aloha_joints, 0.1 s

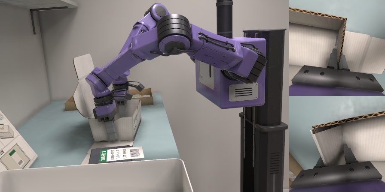R joints 137 0 31 99 -19 -65 79, 471 -96 34, -3 -19 -98, 20 96 -20, 42. L joints 119 22 45 86 -28 -83 54, 519 145 26, -16 4 -99, 23 97 0, 6. Torso joints 692. Base. Camera 484 1152 391, -8 -97 -22, -99 10 -7
[2.073, 0.382, 0.784, 1.509, -0.493, -1.453, 0.945, 0.07, 2.387, -0.004, 0.540, 1.728, -0.335, -1.134, 1.381, 0.45, 0.692, 0.000, 0.000, 0.000]

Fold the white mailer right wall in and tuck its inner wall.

[2.049, 0.369, 0.781, 1.471, -0.462, -1.486, 0.941, 0.00, 2.368, -0.020, 0.533, 1.711, -0.330, -1.156, 1.381, 0.22, 0.692, 0.000, 0.000, 0.000]
